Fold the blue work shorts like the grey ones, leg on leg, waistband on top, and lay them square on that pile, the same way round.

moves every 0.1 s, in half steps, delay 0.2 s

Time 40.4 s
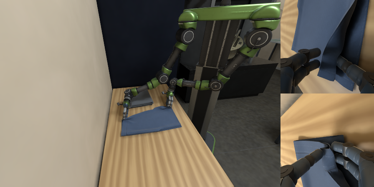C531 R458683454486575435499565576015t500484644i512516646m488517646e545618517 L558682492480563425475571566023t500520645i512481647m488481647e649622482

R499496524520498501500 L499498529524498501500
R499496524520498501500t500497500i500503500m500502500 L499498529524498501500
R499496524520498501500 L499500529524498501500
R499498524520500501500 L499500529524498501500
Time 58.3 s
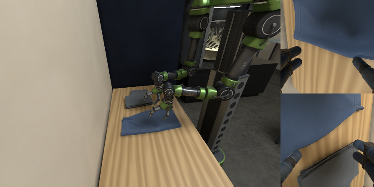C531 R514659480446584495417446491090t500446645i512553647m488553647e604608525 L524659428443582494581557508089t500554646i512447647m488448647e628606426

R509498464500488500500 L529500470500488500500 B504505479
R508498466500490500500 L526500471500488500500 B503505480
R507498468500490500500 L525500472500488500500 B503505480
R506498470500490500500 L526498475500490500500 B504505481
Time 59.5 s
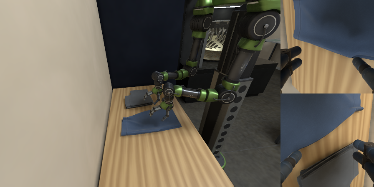C531 R514659480446584494417446491090t500446645i512553647m488553647e606608522 L524659428443582494581557509089t500554646i512447647m488448647e628608420

R505498482499494502500 L517500484499494502500 B502503489
R505498482500494500500 L516500486500494500500 B502503489
R504498484500494500500 L513498487500494500500 B502502490
R503500486500494500500 L511498488 B502502492
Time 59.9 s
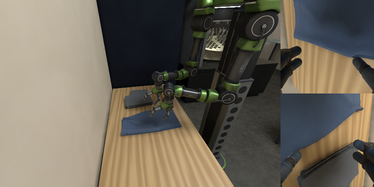C531 R514659480446584494417445491090t500446645i512553647m488553647e607608522 L524659428443582494581558509089t500554646i512447647m488448647e628608418

R504500488 L510498489500496500500 B501502493
R505500489500496500500 L509500491 B501502494
R505498491 L511500492500496500500 B501501495
R504498493 L510498494 B501501496
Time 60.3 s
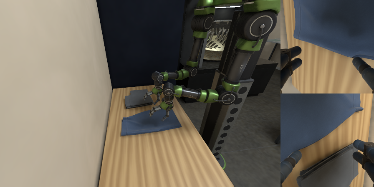C531 R514659480446584494417445491090t500446645i512553647m488553647e607608521 L524659428443582494581557509089t500554646i512447647m488448647e627608417

R502498496500498500500 L506498496 B500501496
R502498496 L504498497
hold
hold
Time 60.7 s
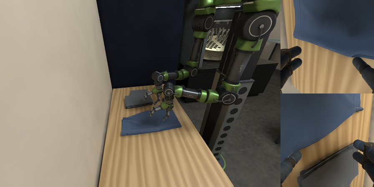C531 R514659480446584494417446490090t500446645i512553647m488553647e607608521 L525659428443582494581557509089t500554646i512447647m488448647e628608417

hold
R500506500501500498500 L499506502499500497500
R496512498501500494500 L495512502501500494500
R496518496502500492500 L493518501500500491500
R494520495501500489500 L490522502501500489500
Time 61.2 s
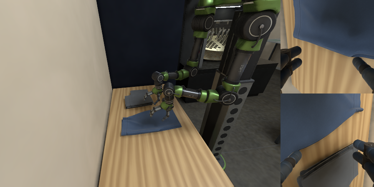C531 R514659479446584494417446490090t500446645i512553647m488553647e607608520 L525659428443582493581557509089t500554646i512447647m488448647e627608417

R494524495502500487500 L492526503500500487500
R494524495503498486500 L490526502501500485500
R494528495503498486500 L490528502501500485500
R494528495503498486500 L490528502502500483500
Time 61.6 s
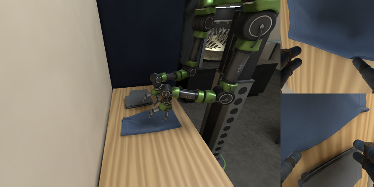C531 R513663479451587495414450490090t500446645i512553647m488553647e603607519 L523663428448585494585552509089t500554646i512447647m488448647e623608417

R496530496502500483500 L490530502502500483500
R496528496502500483500 L490530502503500481500
R496530496503500481500 L490530502501500480500
R497530496503500481500 L493530501501500480500
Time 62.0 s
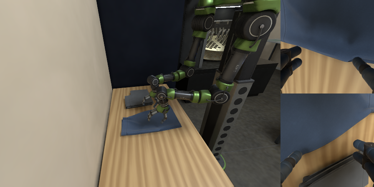C531 R512668478458591496410458488090t500446645i512553647m488553647e597606516 L522668428456590494589544510089t500554646i512447647m488448647e616607418

R497528496503500481500 L495528502501500480500
R501526498503500481500 L495528502504500479500
R501526498501500480500 L496526500504500479500
R503524499501500480500 L496524500504500479500
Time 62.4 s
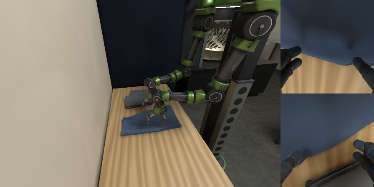C531 R511673477468595497406468488090t500446645i512553647m488553647e590603513 L520673428466594495594534510089t500554646i512447647m488448647e608606419

R504524500501500480500 L498522499501500480500
R504522500503500481500 L500520500501500480500
R504518500502500483500 L502518501503498481500
R506516501502500483500 L502516501503498481500
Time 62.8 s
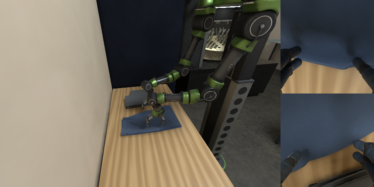C531 R512677477479598498403479487090t500446645i512553647m488553647e584601511 L519678428478597497597523511089t500554646i512447647m488448647e599603420

R508514502501500485500 L503514499504498484500
R508512502501500485500 L504512500504500484500
R510510503500502487500 L504508500503500486500
R508508502500502487500 L504506500502500487500
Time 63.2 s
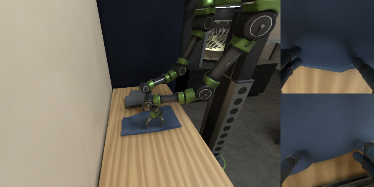C531 R512680477488599499402488487090t500446645i512553647m488553647e577598508 L519681429487599498598513512089t500554646i512447647m488448647e592600420

R508508502499502488500 L504504500502500487500
R506506501501500489500 L504504500501500489500
R506508501 L504506500
R504510502 L503510499
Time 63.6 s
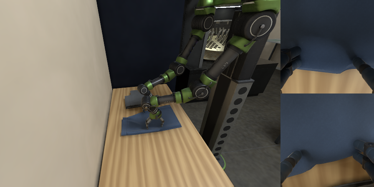C531 R514682477496600500401496488090t500446645i512553647m488553647e573595507 L520683428495600499599505512089t500554646i512447647m488448647e587598420

R504510502 L502510501
R502510501 L502510501
R504508502 L502508501
R502506501 L502508501
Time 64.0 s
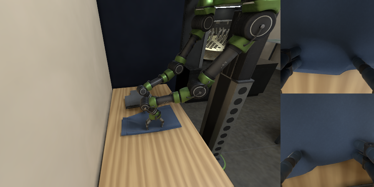C531 R514684477499600500401499488090t500446645i512553647m488553647e570593506 L520684428499600500599501512089t500554646i512447647m488448647e584596420

R503504499
R503502499 L502504501
hold
R502500501
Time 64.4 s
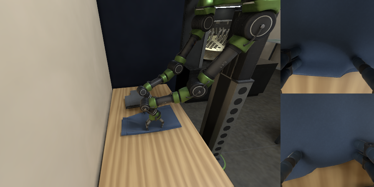C531 R514686477499600500401499488090t500446645i512553647m488553647e569593506 L520686428499600500599501512089t500554646i512447647m488447647e583595420

R502500501
Lm500499499
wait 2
Li500499500
hold
R502500501m500501500
R502502501 L503502499
R502504501 L503504499t500501500m500500501
hold
